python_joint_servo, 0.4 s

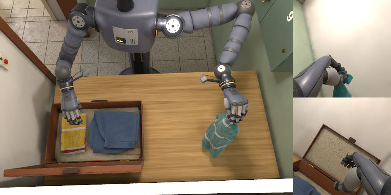R joints 24 27 -10 131 34 -75 19, 536 -151 353, 43 28 -86, 83 26 50, 60, tips 15 9 124, 21 84 125, 4 84 125, -13 84 122, -27 86 109. L joints 58 113 -66 127 -17 -39 127, 494 520 491, 84 15 -52, -45 -33 -83, 0, tips 16 -40 125, 22 -54 127, 7 -51 125, -12 -47 122, -27 -49 109. Torso joints 798. Base. Camera 779 229 1402, -35 -7 -94, -16 99 -2
right.servo_j([0.412, 0.478, -0.181, 2.280, 0.589, -1.304, 0.327])
right.gripper.move(0.060)
right.move_thumb(0.015, 0.009, 0.124)
right.move_index(0.021, 0.084, 0.125)
right.move_middle(0.004, 0.084, 0.125)
right.move_ring(-0.013, 0.084, 0.122)
right.move_little(-0.027, 0.086, 0.109)
left.servo_j([1.009, 1.965, -1.145, 2.222, -0.295, -0.682, 2.224])
left.gripper.move(0.000)
left.move_thumb(0.016, -0.040, 0.125)
left.move_index(0.022, -0.054, 0.127)
left.move_middle(0.007, -0.051, 0.125)
left.move_ring(-0.012, -0.047, 0.122)
left.move_little(-0.027, -0.049, 0.109)
torso.move(0.798)
base.move(0.000, 0.000, 0.000)

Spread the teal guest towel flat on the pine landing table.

right.servo_j([0.418, 0.474, -0.189, 2.277, 0.591, -1.303, 0.324])
right.move_ring(-0.013, 0.085, 0.122)
left.servo_j([0.999, 1.929, -1.118, 2.217, -0.275, -0.684, 2.194])
left.move_thumb(0.022, -0.085, 0.096)
left.move_index(0.018, -0.024, 0.111)
left.move_middle(0.005, -0.039, 0.118)
left.move_little(-0.028, -0.050, 0.109)
base.move(0.001, 0.000, 0.027)
